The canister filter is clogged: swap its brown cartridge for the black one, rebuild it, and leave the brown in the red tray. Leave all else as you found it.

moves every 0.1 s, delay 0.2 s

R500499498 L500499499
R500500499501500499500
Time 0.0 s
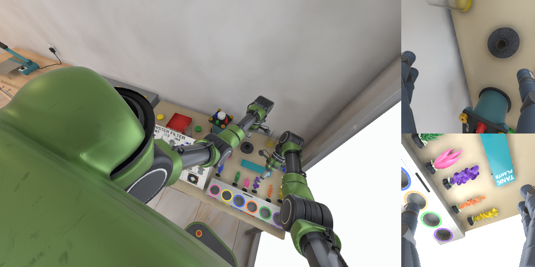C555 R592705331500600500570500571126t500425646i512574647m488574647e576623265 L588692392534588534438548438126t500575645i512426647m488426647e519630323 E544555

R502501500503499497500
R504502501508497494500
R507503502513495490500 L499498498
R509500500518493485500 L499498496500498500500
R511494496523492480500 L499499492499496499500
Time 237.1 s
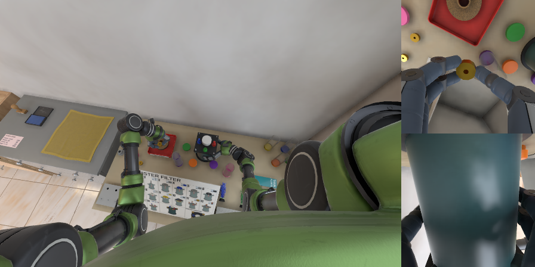C563 R516724342403521511489500401099t500443645i512560646m488559647e557652259 L461692338499600500598501520016t500516644i512483646m488484646e449650251 E486563

L571500527501501499500
L571500527501501499500
L568500526
L564500524500501499500
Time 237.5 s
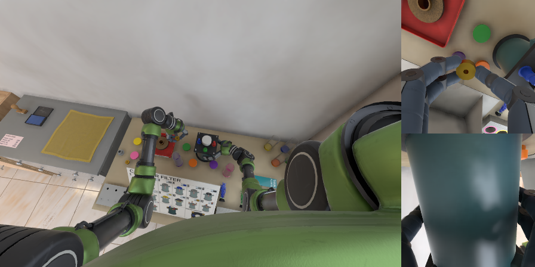C563 R516724342403521511489500401099t500443645i512560646m488559647e557652259 L483692346500600500598501519016t500516644i512483646m488484646e454648260 E486563

L553501519
L539503514
L524506509
L512509505
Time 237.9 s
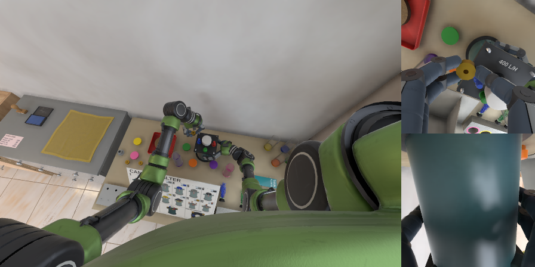C563 R516724342403521511489500401099t500443645i512560646m488559647e556652259 L501692352500600499598500518016t500516644i512483646m488484646e459645267 E486563

L505509502
hold
hold
hold
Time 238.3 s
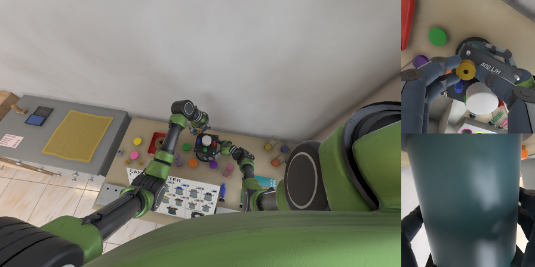C563 R516724342403521511489500401099t500443645i512560646m488559647e556652259 L506695354500600500598500518016t500516644i512483646m488484646e461644270 E486563

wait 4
L500501500
hold
Lt500484494i500517493
hold
hold
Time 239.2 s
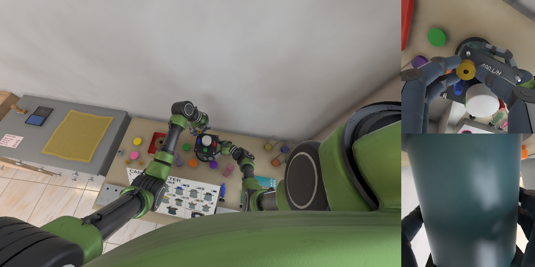C563 R516724342403521511489500401099t500443645i512560646m488559647e556652259 L506696354500600500598500518016t500516644i512483646m488484646e461644270 E486563

L501501502500501502500
L501502504500501504500
L502502506500501505500
L502503507500500505500
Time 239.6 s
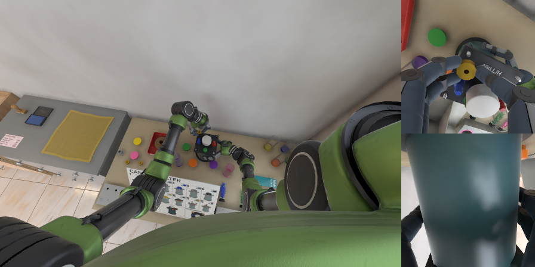C563 R516724342403521511489500401099t500443645i512560646m488559647e556652259 L506696354500600500599500517016t500517644i512484646m488484646e461644270 E486563

L501504506
L501506505
L501507503
L501507502
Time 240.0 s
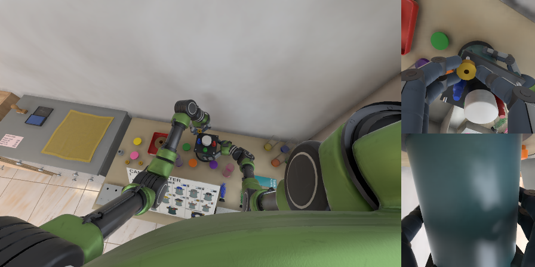C563 R516724342403521511489500401099t500443645i512560646m488559647e556652259 L507697356495600500598505517016t500517644i512484646m488484646e463642272 E486563

L500507501
L500506501
L500506500
L501506500
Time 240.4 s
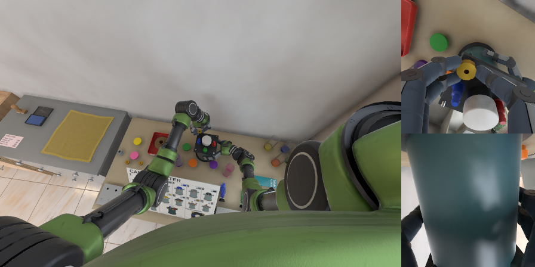C563 R516724342403521511489500401099t500443645i512560646m488559647e556652259 L507699356495600500598505517016t500517644i512484646m488484646e463642273 E486563

L501506500
L501505500
L501504500
L501502500
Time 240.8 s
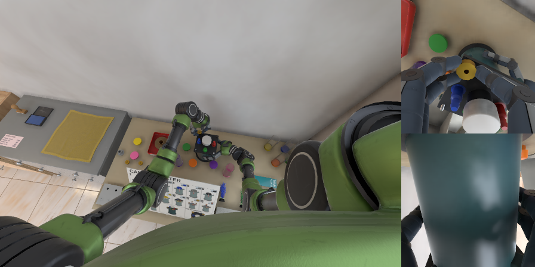C563 R516724342403521511489500401099t500444645i512560646m488559647e556652259 L507701356495600500598505517016t500516644i512483646m488484646e463642273 E486563

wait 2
L497501499500500497500t500488495i500512495m500510496
L493500499500501495500t500497499i500504499m500503499
L490500498500501495500t500501500i500499500m500499500
L488500496t500501500i500497500m500497500
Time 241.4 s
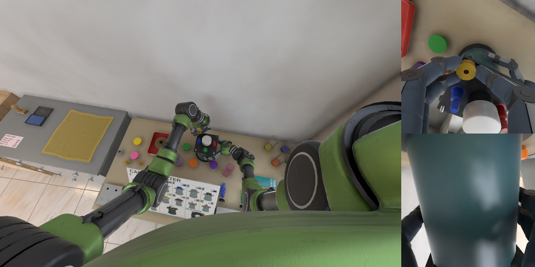C563 R516724342403521511489500401099t500444645i512560646m488559647e556652259 L507701357495600500598505517016t500517644i512483646m488484646e463642273 E486563

L486501487t500501499i500495500m500495500
L484502479t500500499i500494500m500494500
L479502478t500501499i500492501m500492501
L475502485t500499499m500493501
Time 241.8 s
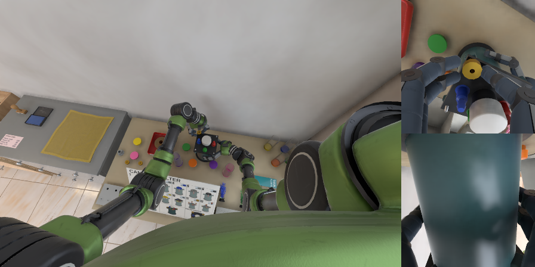C563 R515724342403521510489500401099t500444645i512560646m488560647e556652258 L504701355500600500599500516027t500526646i512482646m488482646e460643270 E486563

L475501501
L481500516i500498500
L492501526
L503500533500499500500i500499500m500499500
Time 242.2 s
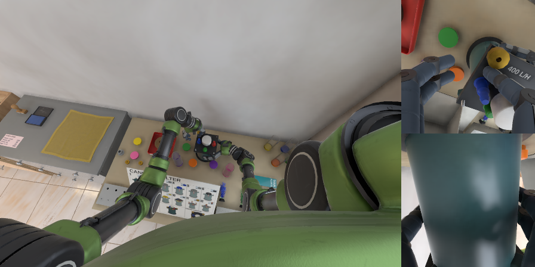C563 R516724342403521511489500401099t500443645i512560646m488559647e556652259 L497701351500600500599500516037t500528645i512474647m488475646e457646265 E486563

L515501529t500504501
L524501518t500507502
L526501500t500509502
L522501484t500510502
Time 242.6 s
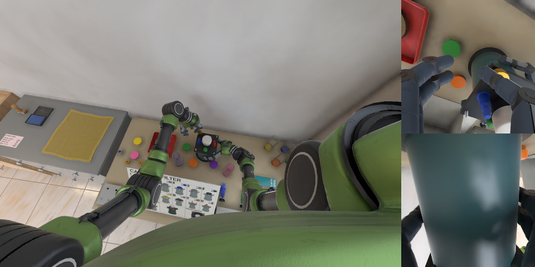C563 R516724342403521511489500401099t500444645i512560646m488560647e557652259 L497701359500600500599500516031t500522644i512473647m488473646e460642274 E486563

L511501472t500508502
L499502466t500504501
L487502472t500499500
L479501483t500496499
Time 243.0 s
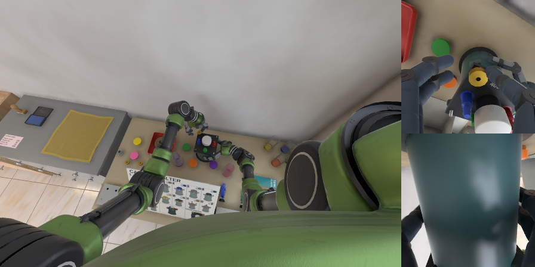C563 R515724342403521511489500401099t500444645i512560646m488560647e556652258 L502701355500600500599500517044t500535646i512473647m488473646e459644268 E486563

L478501501t500494499
L482500516t500494499
L492501527t500494499
L503500533t500497500
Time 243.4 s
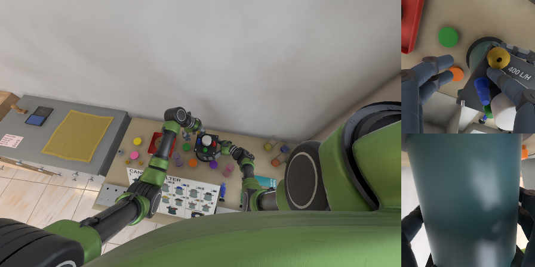C563 R516724342403521511489500401099t500444645i512560646m488560647e556652259 L497701350500600500599500517043t500533646i512473647m488473646e457646265 E486563

L515501529
L524501518t500506502
L526501500t500508502
L522501484t500510502
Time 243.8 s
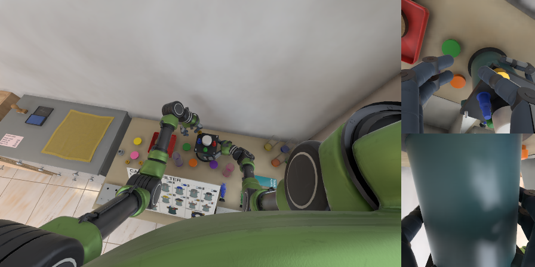C563 R516724342403521511489500401099t500444645i512560646m488560647e557652258 L497701359500600500599500516030t500521644i512473647m488473646e460642274 E486563

L512501472t500509502
L500502466t500505501
L487502472
L479501483t500496499
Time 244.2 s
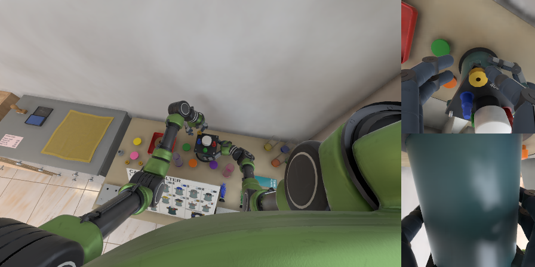C563 R515724341403521511489500401099t500444645i512560646m488560647e556652258 L502701355500600500599500517044t500534647i512473647m488473646e459644268 E486563

L478501500t500494499
L482501515t500493499
L492501527t500494499
L502500533t500497499
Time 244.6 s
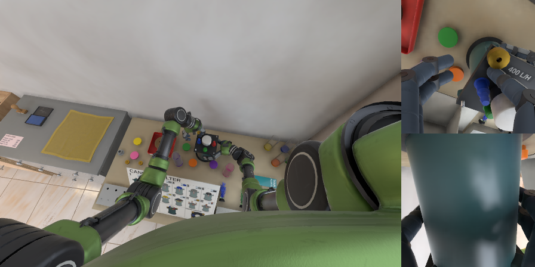C563 R516724342403521511489500401099t500444645i512560646m488560647e556652259 L497702350500600500599500517043t500533646i512473647m488473646e457646265 E486563

L515500529
L524501518t500506501
L526501501t500508502
L522501484t500509502
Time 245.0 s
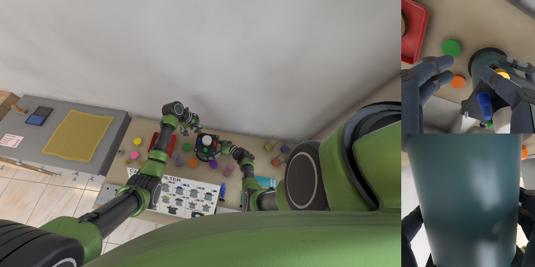C563 R516724342403521511489500401099t500444645i512560646m488560647e557652258 L497702359500600500599500516031t500521644i512473647m488473646e459642273 E486563

L512501472t500509502
L500502465
L487502471
L479502483t500495500
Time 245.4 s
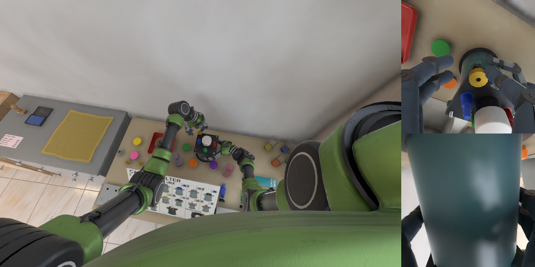C563 R515724341403521511489500401099t500444645i512560646m488560647e556652258 L502701355500600500599500517044t500534646i512473647m488473646e459644268 E486563

L478501501t500494499
L482501516t500494499
L492501527t500494499
L503500533
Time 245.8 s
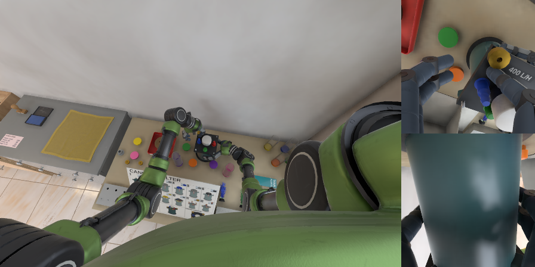C563 R516724342403521511489500401099t500444645i512560646m488560647e557652259 L496702351500600500599500516041t500532646i512473647m488473646e457646266 E486563

L515501529
L525501518t500505501
L532501501t500507502
L534501488t500509502
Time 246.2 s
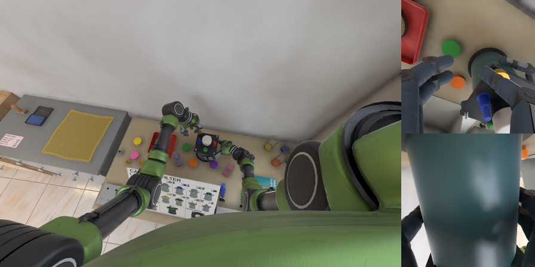C563 R516724342403521511489500401099t500444645i512560646m488560647e557652258 L497702359500600500599500516031t500521644i512473647m488473646e459642274 E486563

L527501485t500509502
hold
Lt500500499
Lt500498499
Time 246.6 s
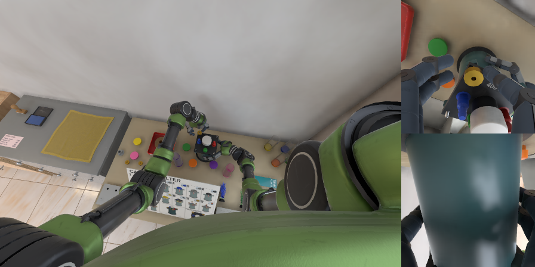C563 R516724342403521511489500401099t500444645i512560646m488560647e556652258 L505702357500600500599500517039t500530646i512473647m488473646e461642272 E486563

Lt500497499
hold
L497500495t500499500
L488500487
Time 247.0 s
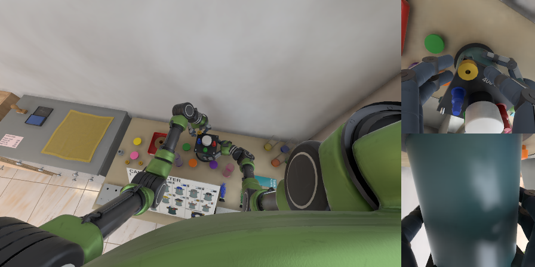C563 R516724342403521511489500401099t500444645i512560646m488560647e556652258 L506702356500600500599500517039t500529645i512473647m488473646e462643272 E486563

L481500481
L478500481
L479500486
L480500495t500496500
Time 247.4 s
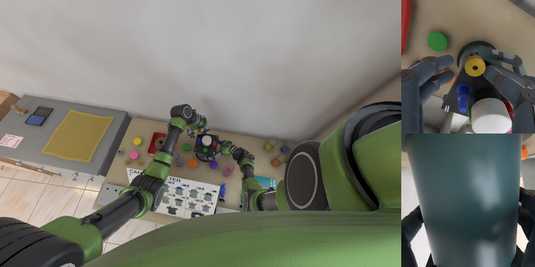C563 R516724342403521511489500401099t500444645i512560646m488560647e556652258 L503702353500600500599500517040t500530646i512473647m488473646e459645267 E486563

L482500505
L486500513t500497500
L492501520t500497499
L499501525
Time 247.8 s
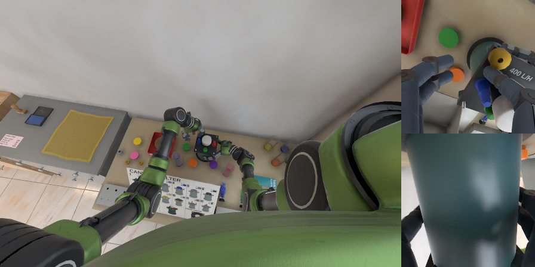C563 R516724342403521511489500401099t500444645i512560646m488560647e556652259 L496702351500600500599500516037t500528646i512473647m488473646e457646265 E486563

L506501526t500502500
L513501522t500505501
L518501515t500508502
L521501506t500509502
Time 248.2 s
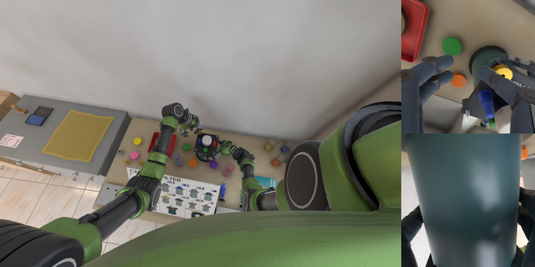C563 R516724342403521511489500401099t500444645i512560646m488560647e557652259 L495702357500600500599500516031t500521644i512473647m488473646e458644270 E486563

L520501496t500511502
L517501487t500510502
L511501479
L504501475
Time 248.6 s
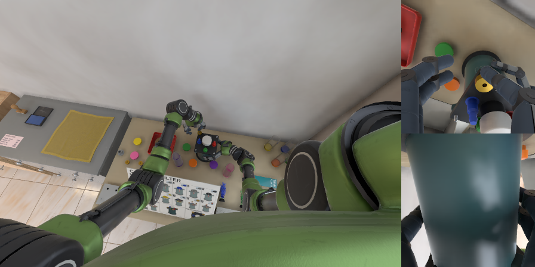C563 R516724342403521511489500401099t500444645i512560646m488560647e556652258 L501702360500600500599500517038t500529645i512473647m488473646e460642273 E486563

L496501476t500499500
L490500480t500496500
L485500487t500494499
L482500495t500493499
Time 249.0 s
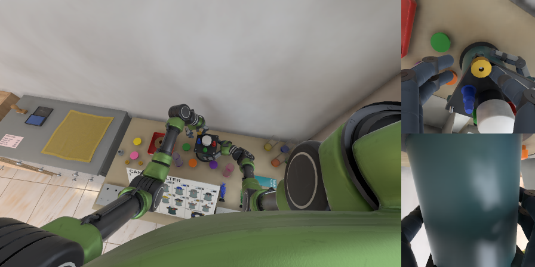C563 R516724342403521511489500401099t500444645i512560646m488560647e556652259 L502702353500600500599500517045t500535647i512473647m488473646e459645267 E486563

L484499500t500493499
L489496502t500495499
L495492501t500496499
L498489500t500499500
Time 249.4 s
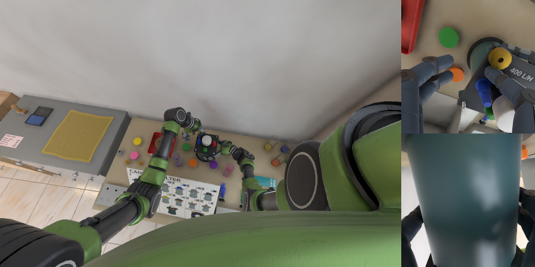C563 R516724342403521511489500401099t500444645i512560646m488560647e556652259 L496702350500600500599500516038t500529646i512473647m488473646e457646265 E486563

L505489503t500501500
L516491509
L527495515500494500500
L533498518500484500500
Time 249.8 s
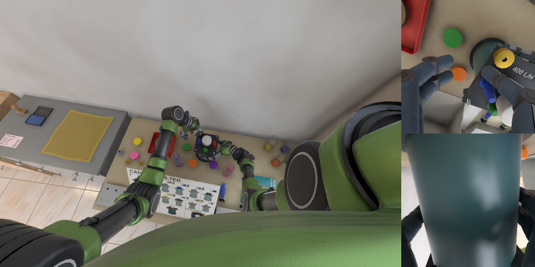C563 R516724342403521511489500401099t500444645i512560646m488560647e556652259 L496699351500600500599500517037t500527645i512473647m488473646e457646264 E486563

L529502517500474500500
L519507511500469500500
L510510506500472500500
L504512502501481500500
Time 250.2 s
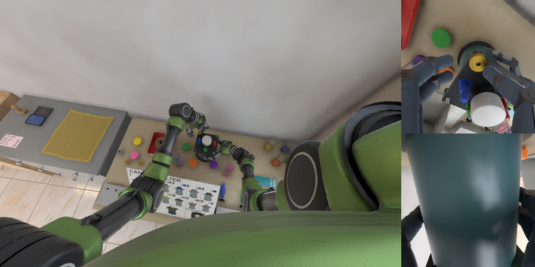C563 R516724342403521511489500401099t500444645i512560646m488560647e556652258 L505698356500600500594500533038t500528645i512473647m488473646e461644268 E486563

L501510501
hold
L500504500
hold
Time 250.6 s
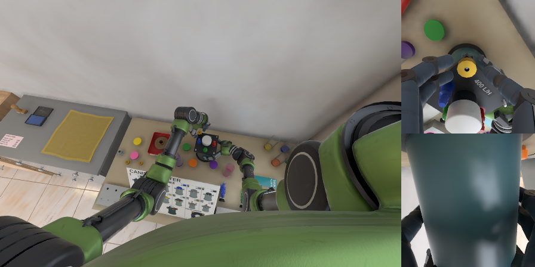C563 R516724342403521511489500401099t500444645i512560646m488560647e556652259 L507701357500600500585500552038t500528645i512473647m488473646e462645267 E486563

hold
hold
L497500499499522500500
L494500498499540500500
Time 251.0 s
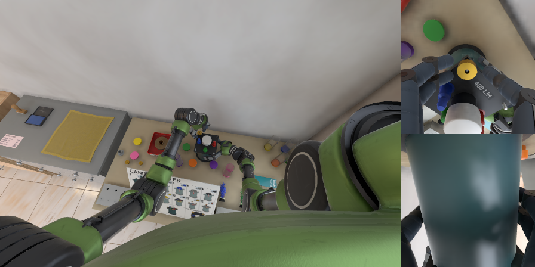C563 R516724342403521511489500401099t500444645i512560646m488560647e556652259 L506702357500600500585500553038t500528645i512473647m488473646e461645267 E486563

L491499499500540500500
L490499498
L491500491
L491500484
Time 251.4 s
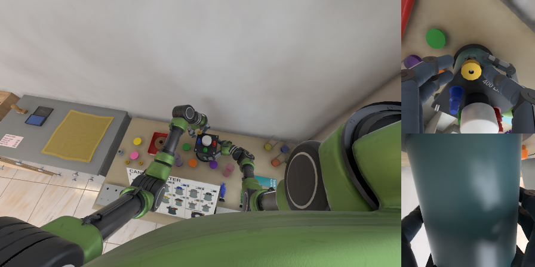C563 R516724342403521511489500401099t500444645i512560646m488560647e556652258 L504702356499600500598501522038t500528645i512473647m488473646e461643271 E486563

L488500481
L484501483t500495500
L482501491
L481501499t500494499
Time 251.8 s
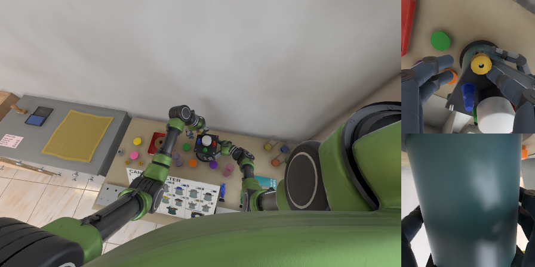C563 R516724342403521511489500401099t500444645i512560646m488560647e556652259 L501702352500600500599500516042t500532646i512473647m488473646e459646266 E486563

L484500509t500495499
L488500516
L496500522
L501500525t500501500
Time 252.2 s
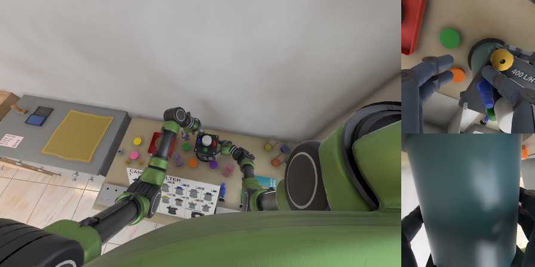C563 R516724342403521511489500401099t500444645i512560646m488560647e556652259 L496702351500600500599500516036t500526645i512473647m488473646e457646265 E486563

L502497522t500504501
L501495515t500506501
L500491508t500507501
L501488503500500500500t500506501
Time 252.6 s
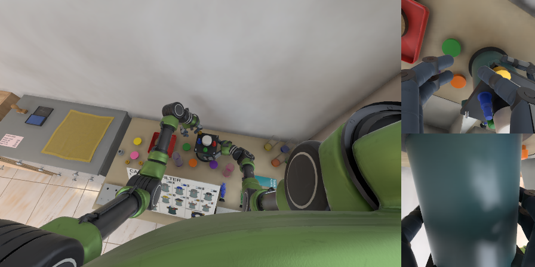C563 R516724342403521511489500401099t500444645i512560646m488560647e557652259 L495702358500600500599500516033t500523645i512473647m488473646e458643272 E486563

L511489498t500502500
L522493495500498500500
L532497493500489500500t500499500
L534500492500479500500
